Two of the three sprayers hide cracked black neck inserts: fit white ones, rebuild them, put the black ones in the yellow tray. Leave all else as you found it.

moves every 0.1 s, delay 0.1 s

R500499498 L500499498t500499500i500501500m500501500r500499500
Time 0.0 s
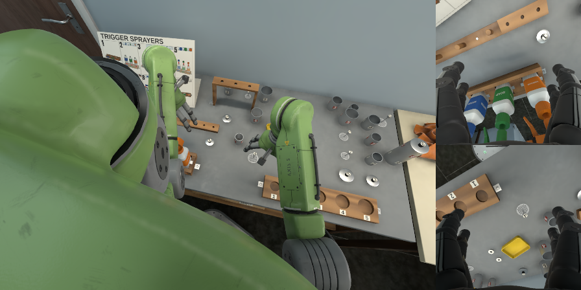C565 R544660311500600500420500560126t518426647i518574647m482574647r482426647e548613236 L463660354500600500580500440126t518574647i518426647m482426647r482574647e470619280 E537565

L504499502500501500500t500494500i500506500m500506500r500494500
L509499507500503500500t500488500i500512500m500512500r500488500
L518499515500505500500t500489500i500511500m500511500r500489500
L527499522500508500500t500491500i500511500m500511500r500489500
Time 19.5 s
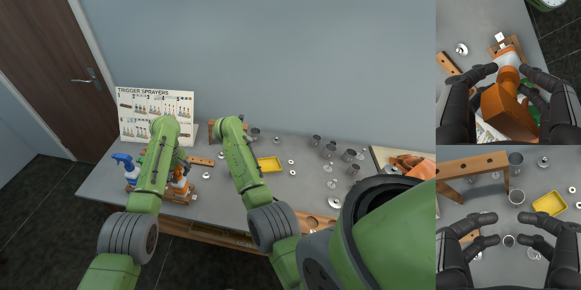C548 R524663397522582553593500462024t518479631i518520630m482520630r482480630e534618290 L461670359500600500427500431030t518523646i518477646m482477646r482523647e456613281 E478548

L499499498500556500500
L499499499500556500500
L500499499500557500500
L500499499500556500500
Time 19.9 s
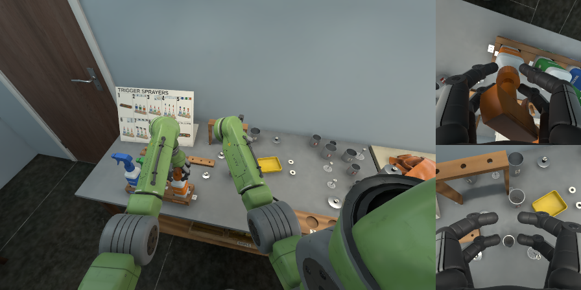C548 R524663397522582553593500462024t518479631i518520630m482520630r482480630e534618290 L461670359500600500400500504030t518523646i518477646m482477646r482523647e456615282 E478548

L500499498500555500500
L500499498500549500500
L499499499500541500500
L499499499500529500500
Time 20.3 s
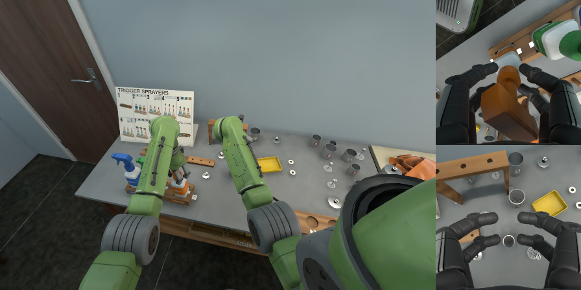C548 R524663397522582553593500462024t518479631i518520630m482520630r482480630e534618290 L461670359500600500426500567030t518523646i518477646m482477646r482523647e456617282 E478548

L499499498500518500500
L500499498501509500500
hold
hold
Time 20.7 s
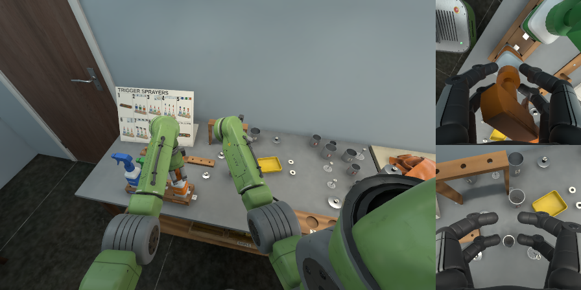C548 R524663397522582553593500462024t518479631i518520630m482520630r482480630e534618289 L461670359500600500456500590030t518523646i518477646m482477646r482523647e456618282 E478548

hold
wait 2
L500500499
hold
hold
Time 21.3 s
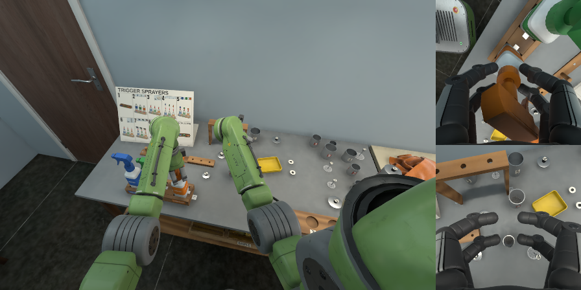C548 R524663397522582553593500462024t518479631i518520630m482520630r482480630e534618290 L461670359500600500456500590030t518523646i518477646m482477646r482523647e456618282 E478548

hold
hold
L499500498500498500500t500496500i500504500m500504500r500495500
L499500498500497500500t500491500
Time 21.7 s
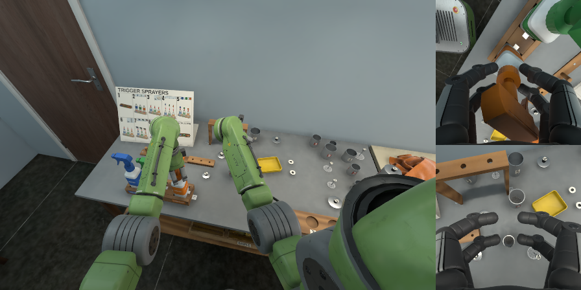C548 R524663397522582553593500462024t518479631i518520630m482520630r482480630e534618290 L461670359500600500456500590030t518523646i518477646m482477646r482523647e456618282 E478548

Lt500496500i500504500m500504500r500495500
L500499499500499500500t500496500i500504500m500504500r500495500
L500499499500499500500t500501500i500504500m500504500r500495500
L500499499500498500500i500504500m500504500
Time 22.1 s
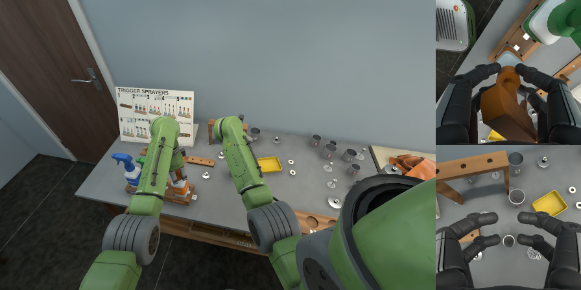C548 R524663397522582553593500462024t518479631i518520630m482520630r482480630e534618290 L461670359500600500453500589019t518517646i518482646m482482646r482517647e456618282 E478548

L500499498500493500500t500498499i500503499m500503499r500496498
L500499498500485500500t500492497i500510496m500510496r500488495
L499499498500472500500t500488495i500516493m500516493r500483492
L499498499500460500500t500492498i500511496m500511496r500487495
